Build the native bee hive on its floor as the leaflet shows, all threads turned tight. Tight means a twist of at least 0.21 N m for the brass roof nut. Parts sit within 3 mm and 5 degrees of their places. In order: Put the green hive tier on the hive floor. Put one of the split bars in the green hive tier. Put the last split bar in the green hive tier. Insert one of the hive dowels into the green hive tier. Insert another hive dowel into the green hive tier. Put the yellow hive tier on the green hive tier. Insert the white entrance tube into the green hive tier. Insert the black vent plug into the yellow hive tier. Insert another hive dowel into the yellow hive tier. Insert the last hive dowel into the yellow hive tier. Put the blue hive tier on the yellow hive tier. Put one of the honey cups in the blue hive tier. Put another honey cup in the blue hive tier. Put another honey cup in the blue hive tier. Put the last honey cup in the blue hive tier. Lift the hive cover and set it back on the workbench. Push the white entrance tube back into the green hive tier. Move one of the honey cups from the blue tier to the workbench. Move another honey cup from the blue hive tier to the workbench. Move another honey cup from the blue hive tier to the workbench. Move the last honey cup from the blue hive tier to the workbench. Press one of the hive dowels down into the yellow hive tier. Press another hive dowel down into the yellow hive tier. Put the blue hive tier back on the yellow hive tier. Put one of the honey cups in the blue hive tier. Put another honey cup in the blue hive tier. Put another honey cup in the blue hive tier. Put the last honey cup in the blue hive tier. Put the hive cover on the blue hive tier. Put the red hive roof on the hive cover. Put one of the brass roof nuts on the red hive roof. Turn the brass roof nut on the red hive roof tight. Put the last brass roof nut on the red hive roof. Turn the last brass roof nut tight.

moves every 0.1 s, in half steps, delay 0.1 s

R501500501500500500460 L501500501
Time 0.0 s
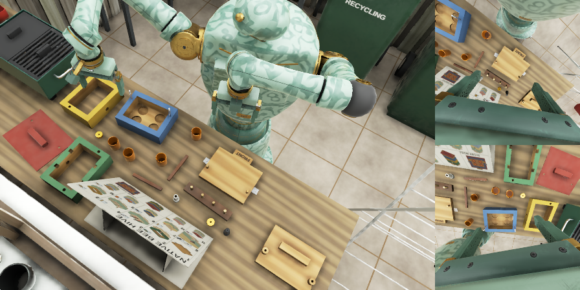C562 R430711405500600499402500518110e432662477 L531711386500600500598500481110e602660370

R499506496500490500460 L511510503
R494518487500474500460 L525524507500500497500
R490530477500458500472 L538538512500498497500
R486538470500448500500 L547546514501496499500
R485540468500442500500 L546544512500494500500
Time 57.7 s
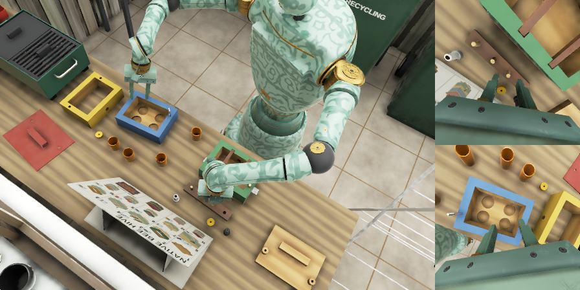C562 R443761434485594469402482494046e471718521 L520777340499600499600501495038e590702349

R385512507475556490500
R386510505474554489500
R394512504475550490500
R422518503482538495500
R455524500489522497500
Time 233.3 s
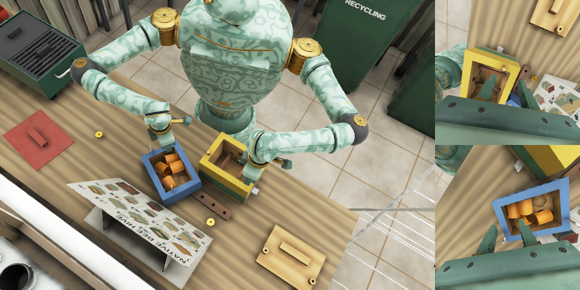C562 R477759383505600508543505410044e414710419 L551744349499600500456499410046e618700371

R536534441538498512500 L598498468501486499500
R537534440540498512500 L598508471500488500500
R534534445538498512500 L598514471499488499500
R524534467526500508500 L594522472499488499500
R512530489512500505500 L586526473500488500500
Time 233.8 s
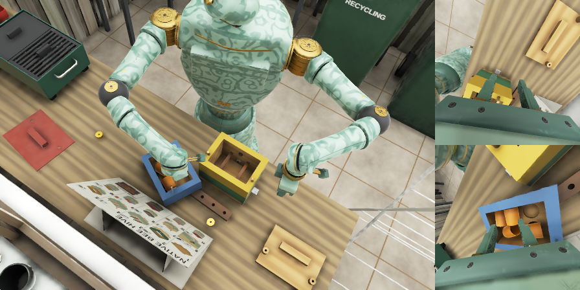C562 R486768368495591541542540418044e438710400 L576745341499600500467499406046e635700380

R503522503504500502500 L570524480500490500500
R500512503501500501500 L552518486500492497500
L529510493
hold
hold
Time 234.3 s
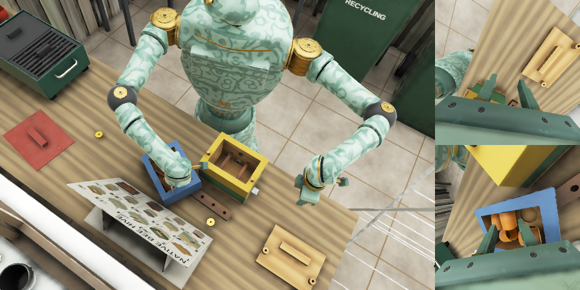C562 R487772368493589545541544420044e445713398 L590750337500600500474500404046e643702386

hold
hold
R501516510
R500534518499500501500
R497538521
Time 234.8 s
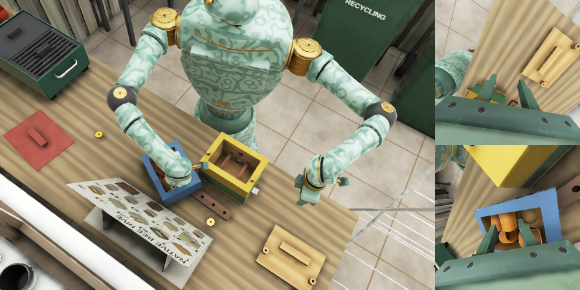C562 R487774369493589545541543420044e444714398 L590750337500600500473500404046e643702386

R496530517499500501500
R496526514
R499520511
R500512508
hold
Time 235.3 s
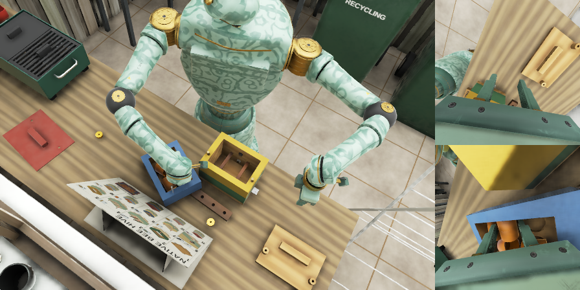C562 R487782372492589544541543420044e442719399 L590750337500600500473500404046e643702386

hold
hold
R500498500499500501492
hold
R501498501500500500500
hold
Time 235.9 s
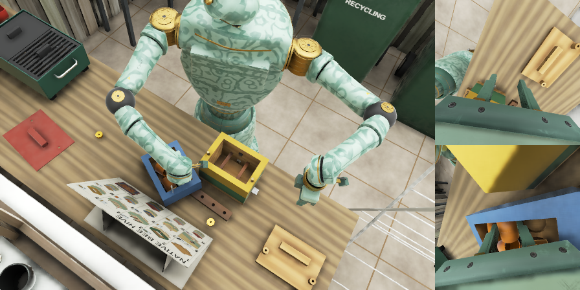C562 R487782373492590544540543419039e442719400 L590750337500600500473500404046e643702386

R500498500
R500496500
R501488499
R502480496
R500468494
R497456494
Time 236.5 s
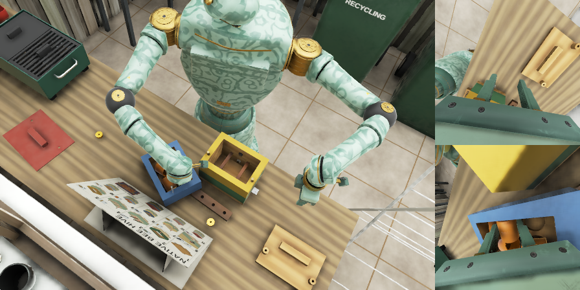C562 R487780372492590544540543419039e442718399 L590750337500600500473500404046e643702386

R495448497
R490446504
R488452508
R489462512
R491476511
